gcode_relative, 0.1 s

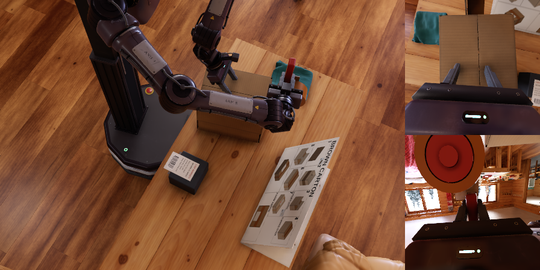R 615 -87 352, -3 97 -26, -100 -4 -2, 22. L 425 -88 214, 50 -3 -86, -6 -100 0, 58. Base. Camera 564 -944 1624, -12 40 -91, 96 28 0

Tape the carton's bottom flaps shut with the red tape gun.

T1 G91 G1 X-0.3 Y-0.1 Z1.5 A0.0 B0.0 C0.0 S11.9
